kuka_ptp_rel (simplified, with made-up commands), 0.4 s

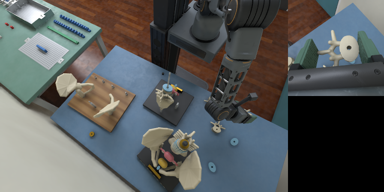R joints 55 54 99 66 67 4, 434 -260 198, 60 61 -51, 80 -49 35, 77. Torso joints 582. Base. Camera 248 -677 868, -31 27 -91, 77 63 -7

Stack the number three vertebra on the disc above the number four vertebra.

PTP_REL {A1 2.08, A2 -8.14, A3 -5.63, A4 -31.96, A5 13.42, A6 -3.80}
GRIP(67.3)
